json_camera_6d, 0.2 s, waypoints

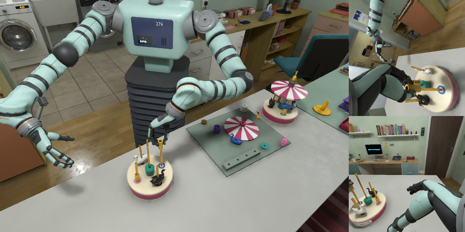R -325 108 646, 66 39 64, 30 64 -71, 81, tips 13 -10 103, 18 89 104, 3 90 105. L -49 89 711, 3 92 40, 99 -8 10, 10, tips 13 -27 105, 21 -49 105, 6 -50 105. Base. Camera 711, 2 -76 -65
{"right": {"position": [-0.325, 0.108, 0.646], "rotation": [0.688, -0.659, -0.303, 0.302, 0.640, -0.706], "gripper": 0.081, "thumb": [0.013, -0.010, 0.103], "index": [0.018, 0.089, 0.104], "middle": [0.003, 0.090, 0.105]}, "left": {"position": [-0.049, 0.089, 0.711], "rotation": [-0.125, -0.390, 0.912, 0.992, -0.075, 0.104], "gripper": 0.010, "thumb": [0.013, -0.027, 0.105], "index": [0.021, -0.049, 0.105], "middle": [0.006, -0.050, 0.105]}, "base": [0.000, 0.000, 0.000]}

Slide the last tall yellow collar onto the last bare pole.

{"right": {"position": [-0.324, 0.107, 0.647], "rotation": [0.689, -0.659, -0.302, 0.302, 0.640, -0.707], "gripper": 0.081, "thumb": [0.013, -0.010, 0.103], "index": [0.018, 0.089, 0.104], "middle": [0.003, 0.090, 0.105]}, "left": {"position": [-0.050, 0.143, 0.756], "rotation": [-0.126, -0.372, 0.919, 0.992, -0.073, 0.107], "gripper": 0.000, "thumb": [0.014, -0.035, 0.102], "index": [0.020, -0.044, 0.104], "middle": [0.005, -0.046, 0.104]}, "base": [0.000, 0.000, -0.001]}
